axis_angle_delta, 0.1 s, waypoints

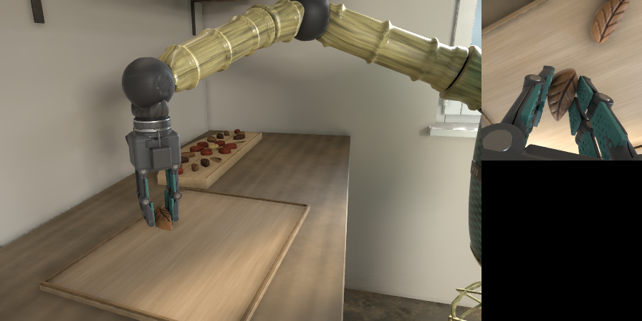R 777 203 83, 1 0 -100, -74 -67 -1, 31. Base. Camera 465 766 362, 25 -92 -29, -97 -26 -2

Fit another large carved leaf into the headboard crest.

position: 0.6 -9.0 0.7; rotation: 0.00 0.08 1.00 7.1; gripper: 2.1
base: 0.0 0.0 0.0
